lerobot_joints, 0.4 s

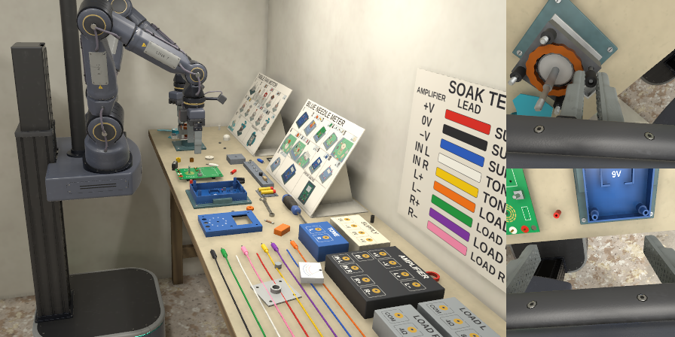R joints 6 -2 -2 121 -23 60 4, 321 -300 168, 0 0 -100, 0 -100 0, 110. L joints -7 16 3 120 -27 52 -24, 366 187 121, -1 0 -100, -79 -62 0, 12. Torso joints 477. Base. Camera 34 -1836 646, 28 90 -34, 96 -29 3
{"right_j1.pos": 6.0, "right_j2.pos": -1.8, "right_j3.pos": -1.8, "right_j4.pos": 120.6, "right_j5.pos": -23.0, "right_j6.pos": 60.5, "right_j7.pos": 3.5, "right_grip.pos": 100, "left_j1.pos": -7.2, "left_j2.pos": 15.5, "left_j3.pos": 3.1, "left_j4.pos": 119.7, "left_j5.pos": -26.5, "left_j6.pos": 51.9, "left_j7.pos": -23.7, "left_grip.pos": 11, "t1.pos": 477.3, "forward.pos": 0.0, "left.pos": 0.0, "turn_left.pos": 0.0}

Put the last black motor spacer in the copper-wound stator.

{"right_j1.pos": 6.0, "right_j2.pos": -1.8, "right_j3.pos": -1.8, "right_j4.pos": 120.6, "right_j5.pos": -23.0, "right_j6.pos": 60.5, "right_j7.pos": 3.5, "right_grip.pos": 100, "left_j1.pos": -6.8, "left_j2.pos": 17.5, "left_j3.pos": 2.4, "left_j4.pos": 121.0, "left_j5.pos": -28.0, "left_j6.pos": 48.4, "left_j7.pos": -22.7, "left_grip.pos": 0, "t1.pos": 477.3, "forward.pos": 0.1, "left.pos": 0.0, "turn_left.pos": 0.0}
